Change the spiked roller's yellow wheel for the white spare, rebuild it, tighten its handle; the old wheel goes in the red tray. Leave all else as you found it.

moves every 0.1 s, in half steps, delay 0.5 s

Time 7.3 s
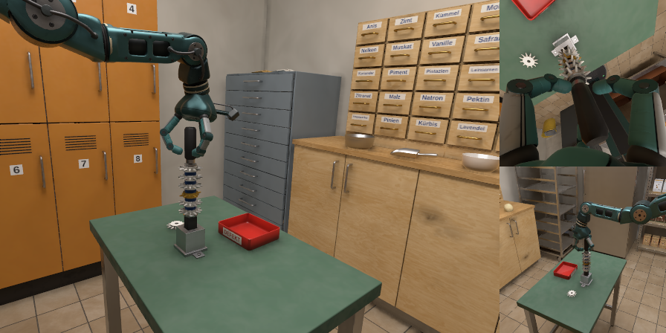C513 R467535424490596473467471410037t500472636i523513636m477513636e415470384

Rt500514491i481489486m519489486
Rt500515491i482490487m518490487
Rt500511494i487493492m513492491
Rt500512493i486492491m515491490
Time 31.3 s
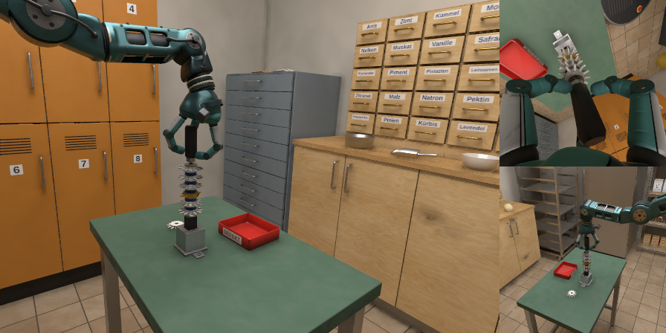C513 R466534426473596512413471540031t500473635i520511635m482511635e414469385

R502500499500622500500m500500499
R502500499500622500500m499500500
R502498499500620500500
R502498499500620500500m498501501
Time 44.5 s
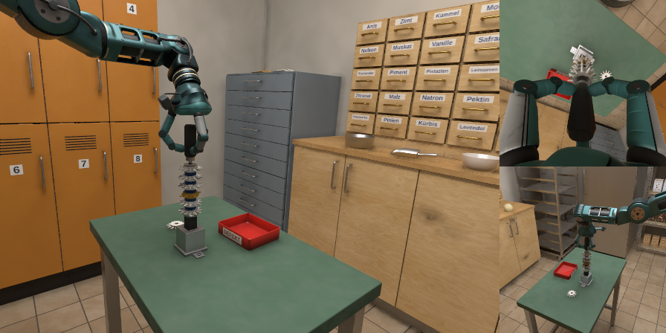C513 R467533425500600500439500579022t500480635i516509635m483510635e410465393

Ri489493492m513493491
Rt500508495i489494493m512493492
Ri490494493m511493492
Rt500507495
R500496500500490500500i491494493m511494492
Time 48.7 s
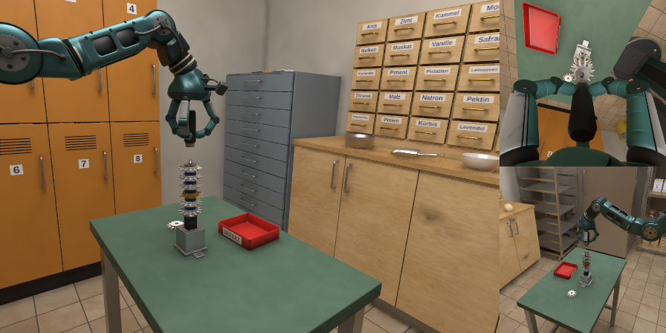C513 R467525425500600500412500453022t500480635i516509635m483510635e403486377

R508508509 B556502528
R505506509 B563503529
B564503529
B562503525
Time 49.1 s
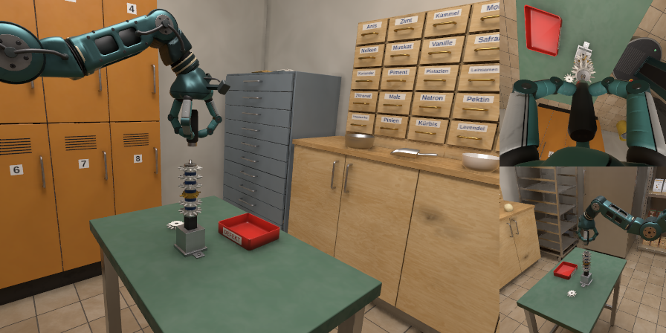C513 R470524426500600500411500454022t500480635i516509635m483510635e406486379

B556503522
B547503519
Ri486491490m515490488 B535502512
R496496495i486491490m515490488 B521502506
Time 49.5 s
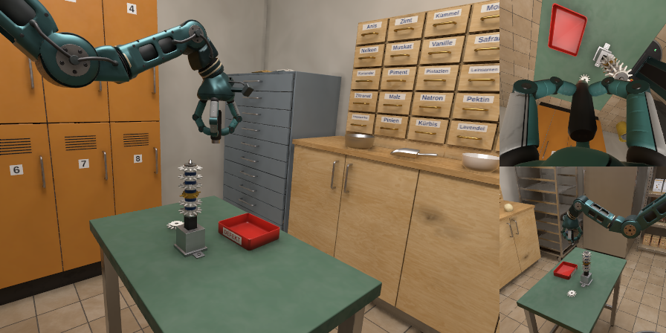C513 R482525447500600500414500449022t500480635i516509635m483510635e420486396

Ri486491490m515490488
Ri487491490m515490488
Ri487491490m515490488
Ri487491490m515490488
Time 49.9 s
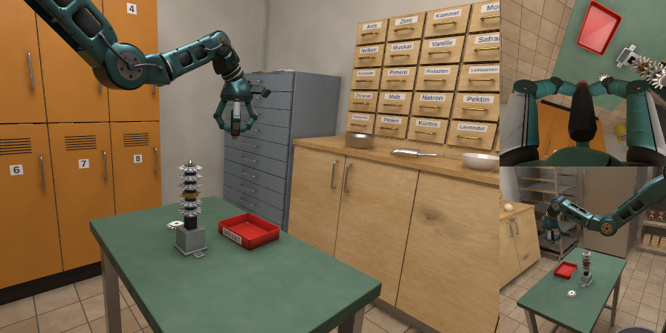C513 R493525471500600500418500443022t500480635i516509635m483510635e434486415

R503502503i487491490m515490488
Ri487491490m515490488
Ri487491490m515490488
Ri487491490m515490487
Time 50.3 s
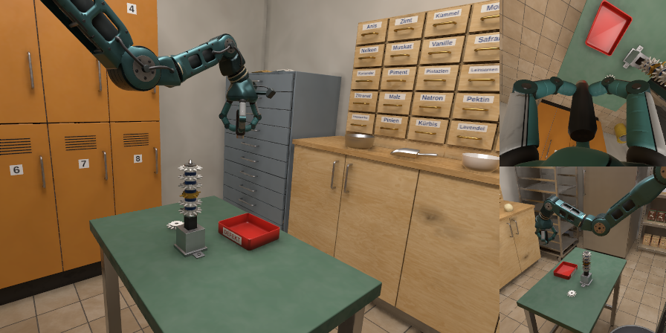C513 R496525476500600499418499442022t500480635i516509635m483510635e438486419

Ri487491490m515490487
Ri487491490m515490487
R500500500i487491490m515490487 B500500500
R498510490500504500500i487491490m515490487
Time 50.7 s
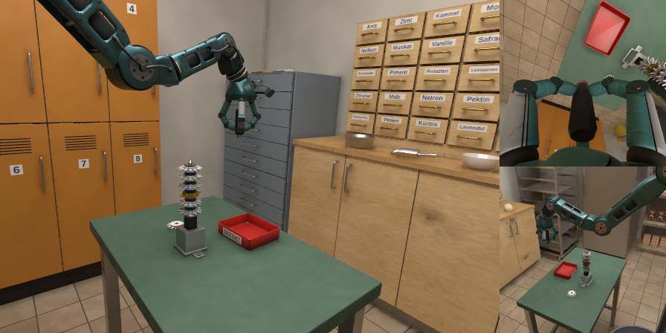C513 R496525475500600500418500443022t500480635i516509635m483510635e438486419

R492522473500508500500i487491490m515490487
R488538441500520500500i487491490m515490487
R490550412500536500500i487491490m515490487
R492560391500548500500i487491490m515489487
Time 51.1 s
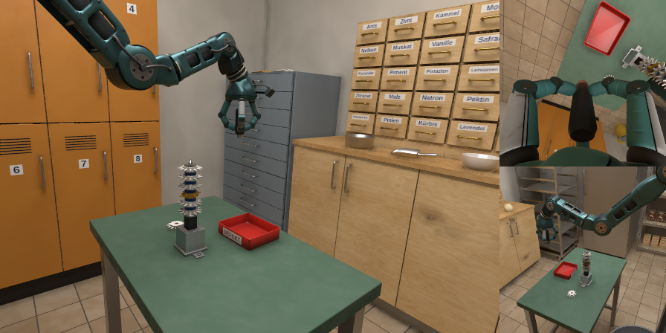C513 R495525475500600500418500443022t500480635i516509635m483510635e438486419

R496564383500556500500i487491490m515489487
R497566380500558500500i487491490m515489487
R495564381500558500500i487491490m515489487
R489564382498554501500i487491490m515489487
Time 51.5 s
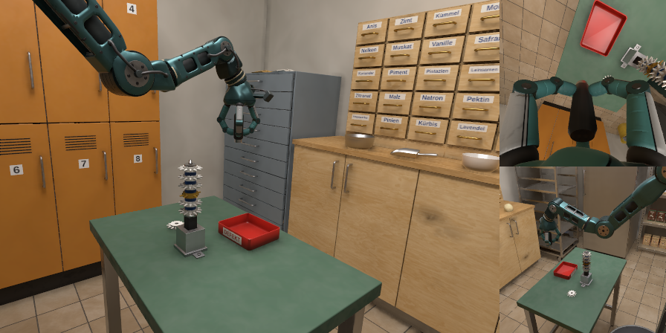C513 R494529469500600500414500448022t500480635i516509635m483510635e435491415

R485566381498550501500i487491490m515489487
R477568383497544499500t500510494i487491490m515489487
R469570386497538499500i487491490m515489487
R459572393500528500500i487491490m515489487
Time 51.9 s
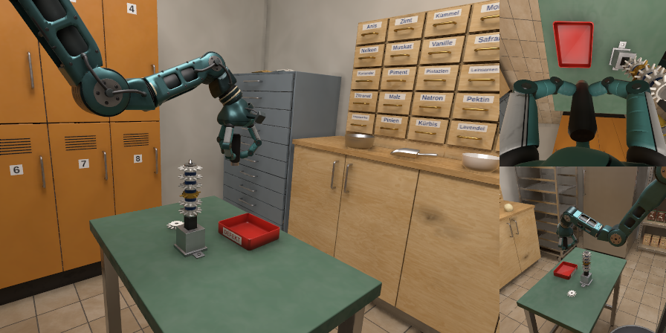C513 R493542446500600501401500484022t500480635i516509635m483510635e427501401

R451576399500518500500i487491490m515489487
R436578410498502501500i487491490m515489487
R428578421497490499500i488491491m514490488
R429568442499482498500t500508495i489492492m513491489
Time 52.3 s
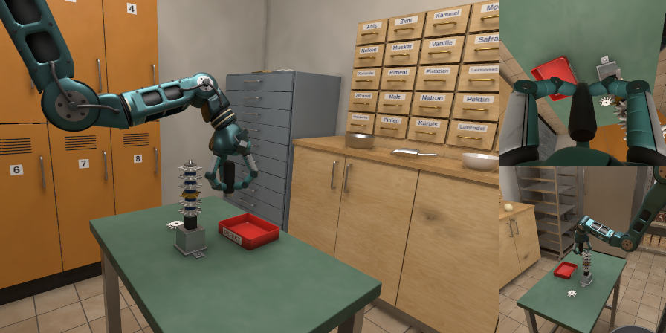C513 R490556421500600500402500520022t500480635i516509635m483510635e418506389

R441556463499478498500t500506496i492493494m510492491
R464550484500482500500t500507496i491493494m511491491
R484550494t500509495i489492492m513490489
R498542501t500510494i487491490m515489487
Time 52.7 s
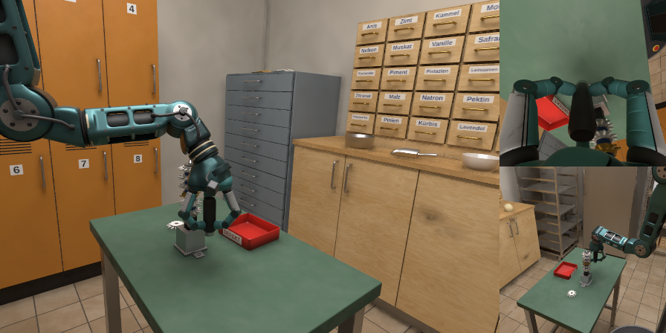C513 R480572400499600500406499533022t500480635i516509635m483510635e403510379

R503532501i488491491m514490488
R503516501t500504498i495496497m506496496
Rt500499500i500500501m500500501
R497500499i501501500m499501500
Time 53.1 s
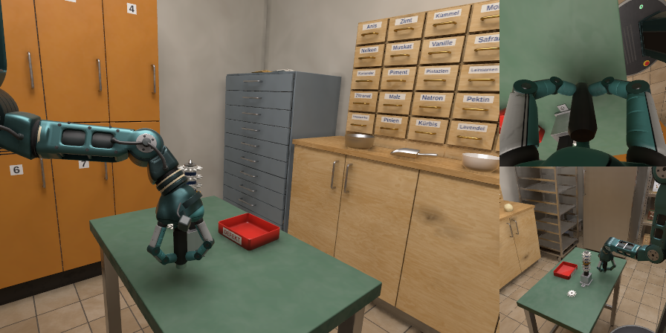C513 R468584391500600500402500521022t500480635i516509635m483510635e391510374

Rt500498500i502501500m498501500
Rt500498499i502501499m498501499
Rt500498500i502501500
hold
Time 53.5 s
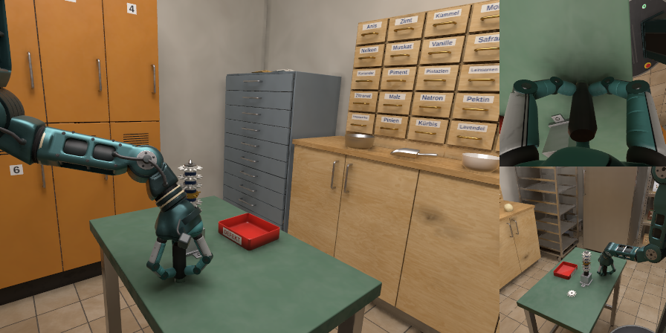C513 R468591391500600500402500520022t500480635i516509635m483510635e392510375

Rt500499501i502501501m499501501
R500500500500498500500t500493501i507504501m494503501
Rt500492501i508505501m493504501
hold
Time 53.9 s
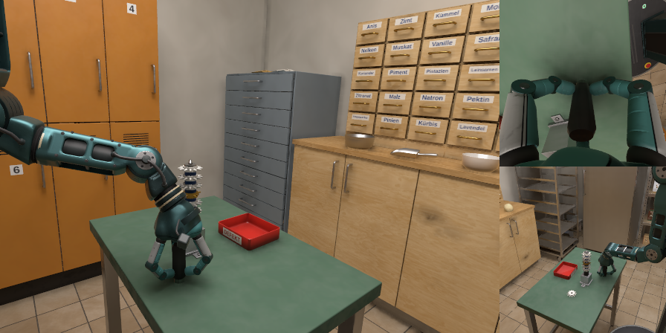C513 R468591391500600500402500520027t500478635i518510635m481511636e392510375

hold
hold
R500480500
R500460500
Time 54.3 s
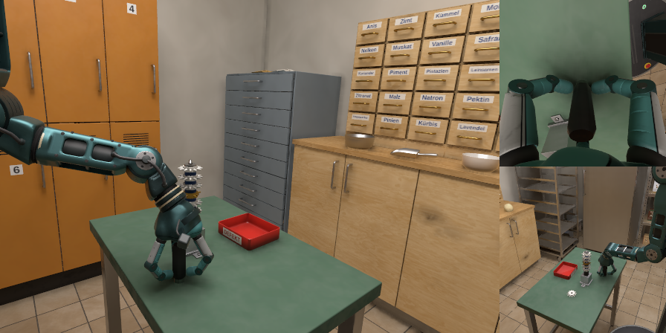C513 R468591391500600500402500519036t500473636i522513636m477513636e392510375

R500440500
R500430500t500498502i503502503m497502503
R500428500t500494508i508505511m492505511
R497432503t500492510
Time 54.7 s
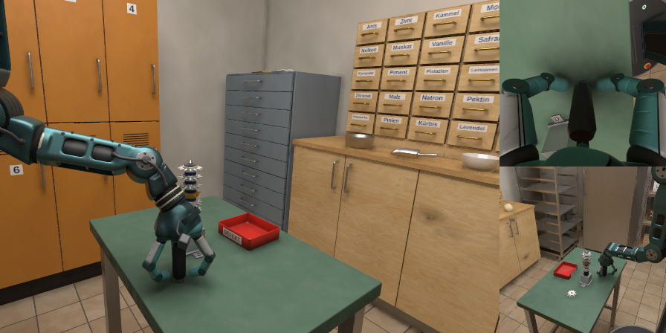C513 R468591391500600500402500519046t500468637i527516636m473516636e392510375

R488428512500498500500
R477420522498496501500
R470404536498494501500t500498502
R468392550500492500500t500499500
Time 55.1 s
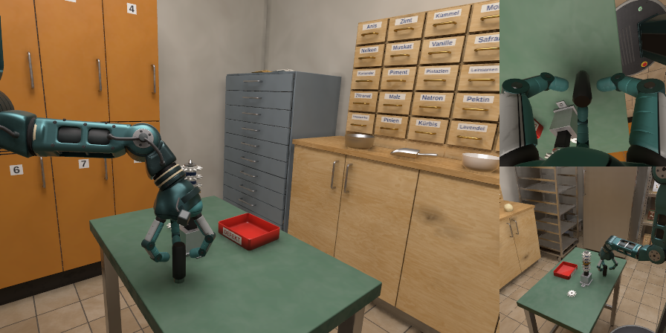C513 R468578391500600500402500519049t500467638i529516638m471516638e389509374

R474388563501492502500
R484394574501492502500
R502408585501494502500
R516426592501494502500
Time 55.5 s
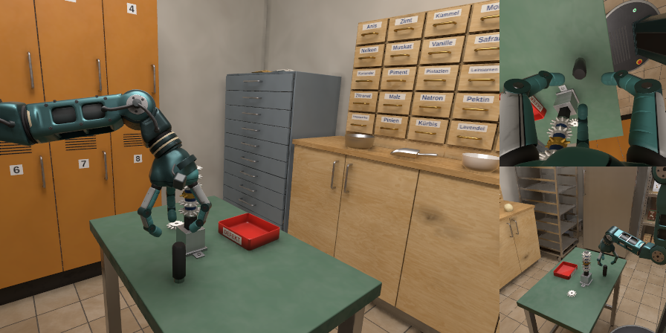C513 R465563394500600500401500517064t500460647i535520647m465520647e386509372

R532456589
R540488576
R532518549
R517542523500498500500
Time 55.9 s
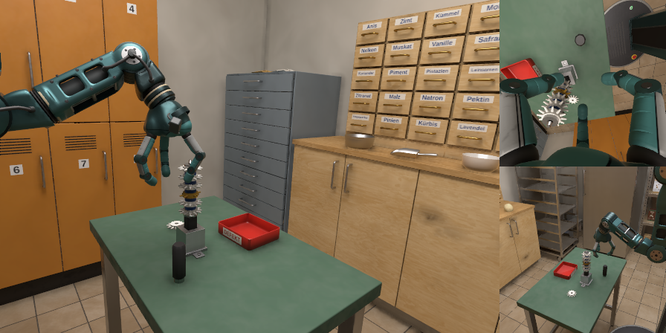C513 R460540407501600500401501511065t500459647i535520647m465520647e392510373

R507564506
R502576499
R499570498
R500554500t500503497i497498496m503498496
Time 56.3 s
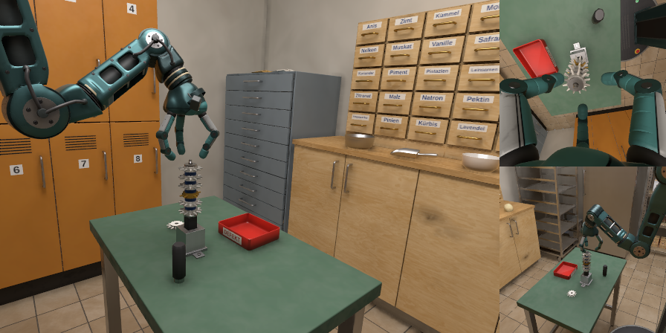C513 R466533424500600500400500509065t500459647i535520647m465520647e406509385

R500532500t500504499i495497499m505497499
R500516500t500512497i486492496m514492496
R500508500t500502497i498499495m502499495
R500506500t500503496i499500499m501500499
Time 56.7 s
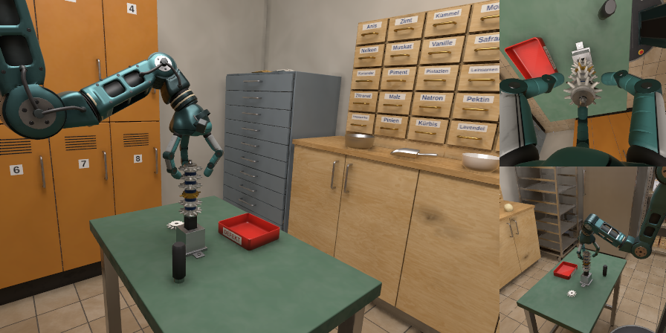C513 R468546426500600499400500509065t500459647i535520647m465520647e406509385

R500508500t500508496i489494494m511494494
R500508500t500521489i475486484m525486484
R500506500t500525485i469482475m531482475
Rt500520486i472484470m528484470
